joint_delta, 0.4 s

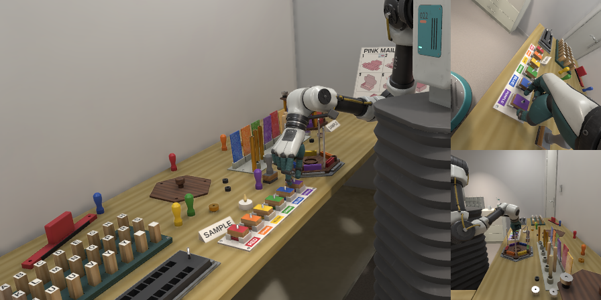R joints -15 25 129 42 -77 -28, 331 -223 43, 0 0 -100, 71 71 0, 22, tips 15 21 124, 15 73 125, 7 44 68, -10 40 60, -22 41 54. Torso joints 385. Base. Camera 689 934 546, -14 -94 -32, -98 18 -10

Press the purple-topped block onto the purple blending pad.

R502506506504496508501t500500500i500500500m499500506r500500505l500499505 B500500500
